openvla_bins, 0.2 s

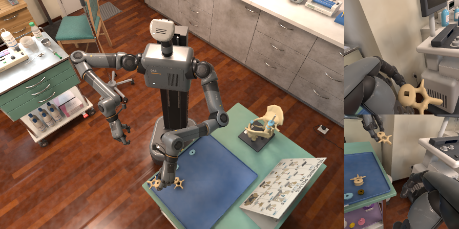R -242 129 1337, 49 47 74, -3 86 -52, 28, tips 17 16 108, 27 77 109, 6 43 74, -13 40 67. L -59 338 1156, -35 68 64, -13 -71 69, 20, tips 17 -21 123, 26 -70 125, 6 -45 63, -14 -43 56. Base. Camera 1389, -3 -57 -82

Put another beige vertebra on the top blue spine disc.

129 128 128 128 128 128 73 128 128 128 128 128 128 128 128 128 128 128 128 129 128 128 128 128 128 13 128 128 128 128 128 128 128 128 128 128 128 128 128 128 143
